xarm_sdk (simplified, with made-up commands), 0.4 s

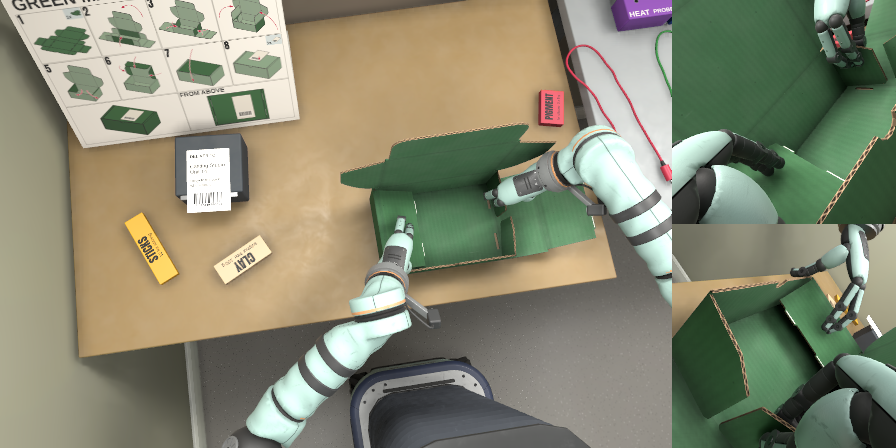R 541 -120 876, 9 1 -100, -12 99 0, 0, tips 12 33 104, 15 43 105, 3 43 105. L 469 72 888, 5 -16 -99, -95 30 -10, 81, tips 13 15 99, 18 -88 104, 4 -92 104. Base. Camera 354 203 1810, 20 -3 -98, -15 -99 0
right.set_servo_cartesian([540.6, -119.9, 875.6, 179.8, 5.5, -173.2])
right.set_gripper_position(0)
right.move_thumb(12.1, 32.7, 104.0)
right.move_index(15.1, 43.0, 105.1)
right.move_middle(3.3, 43.0, 104.8)
left.set_servo_cartesian([468.7, 71.9, 887.6, -174.3, -7.7, -108.1])
left.set_gripper_position(850)
left.move_thumb(12.5, 15.4, 99.4)
left.move_index(17.7, -88.2, 104.4)
left.move_middle(4.2, -92.1, 104.4)
base.move(0.0, 0.0, 0.0)

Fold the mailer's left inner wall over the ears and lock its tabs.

right.set_servo_cartesian([541.4, -120.0, 873.6, 179.7, 5.3, -173.3])
right.move_thumb(13.5, 47.7, 98.1)
right.move_index(16.2, 31.9, 100.3)
right.move_middle(3.7, 38.1, 102.7)
left.set_servo_cartesian([463.2, 79.0, 891.9, -181.2, -5.4, -122.6])
left.move_thumb(12.6, 11.8, 102.7)
left.move_index(17.7, -88.5, 104.7)
left.move_middle(3.2, -85.9, 106.7)
base.move(0.0, 0.1, 0.0)
